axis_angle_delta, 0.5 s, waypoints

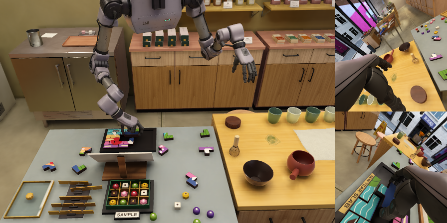R 321 -258 46, 1 -1 -100, 38 92 0, 70, tips 15 3 124, 24 89 125, 5 88 125, -12 43 55, -28 41 51. L 419 321 311, 0 0 -100, -100 0 0, 96, tips 15 12 123, 26 -105 124, 5 -106 125, -16 -106 122, -40 -102 103. Base. Camera 1419 -512 953, -76 32 -57, 40 92 -1

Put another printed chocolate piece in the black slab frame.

right position: -0.1 0.0 -0.8; rotation: -0.10 -0.99 0.01 0.6; gripper: 5.6; thumb: 0.1 1.0 0.0; index: 0.0 -0.5 0.0; middle: 0.0 -0.5 0.0; ring: 0.0 0.0 0.0; little: 0.0 0.0 0.0
left position: 0.0 0.0 0.0
base: 0.0 0.0 0.0
